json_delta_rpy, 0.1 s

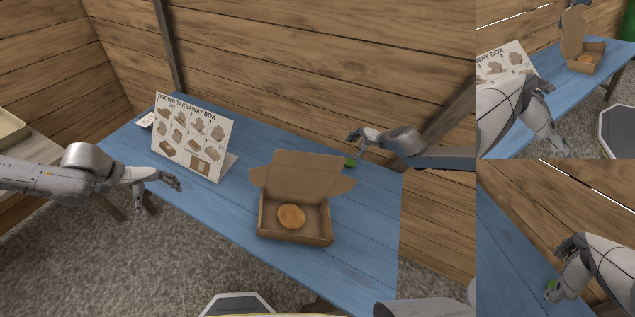R 686 -510 154, 15 12 -98, 98 -15 14, 75, tips 11 6 134, 25 97 135, 6 97 135, -11 97 131. L 447 240 199, -30 -14 -94, -65 75 10, 104, tips 8 14 132, 26 -119 132, 7 -124 134, -12 -114 129. Base. Camera 136 6 764, 64 -4 -77, -5 -100 1

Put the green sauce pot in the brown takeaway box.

{"right": {"position": {"x": -0.3, "y": -1.7, "z": -0.9}}, "left": {"position": {"x": -0.6, "y": -2.0, "z": 0.3}, "index": {"index_x": -1.1, "index_y": 1.9, "index_z": 0.8}}, "base": {"forward": -0.2, "left": -0.6, "turn_left": 0.0}}
